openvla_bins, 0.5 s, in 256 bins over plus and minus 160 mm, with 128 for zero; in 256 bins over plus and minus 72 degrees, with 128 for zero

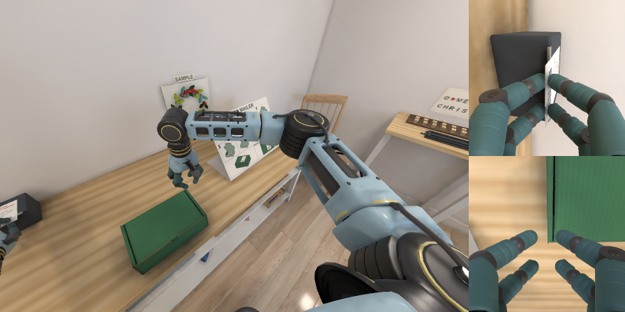R -160 81 537, -7 71 70, -76 41 -50, 17, tips 18 -17 131, 19 17 131, -19 17 131, -19 -17 131. L -750 227 499, -71 -27 65, -15 -84 -52, 0, tips 19 8 131, 19 -7 131, -19 -6 132, -19 8 132. Base. Camera 1372, 0 -77 -64

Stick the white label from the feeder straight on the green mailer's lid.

128 128 128 128 128 128 39 128 128 128 128 128 128 128 128 128 128 128 128 141 113 100 129 128 128 0 128 114 120 128 145 115 128 147 115 128 108 113 128 128 128
